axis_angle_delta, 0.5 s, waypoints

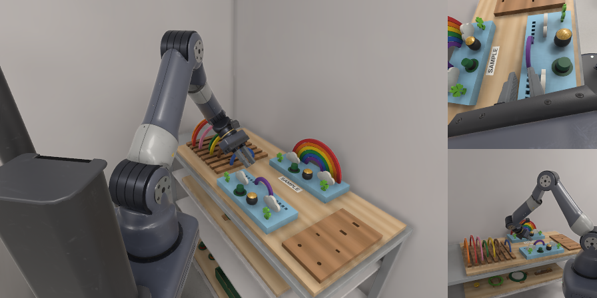R 435 -226 118, -38 -65 -66, -86 51 0, 22. Base. Camera -393 -279 640, 86 15 -49, 17 -99 -1

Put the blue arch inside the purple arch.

position: 4.3 4.7 -0.2; rotation: -0.01 0.01 1.00 34.2
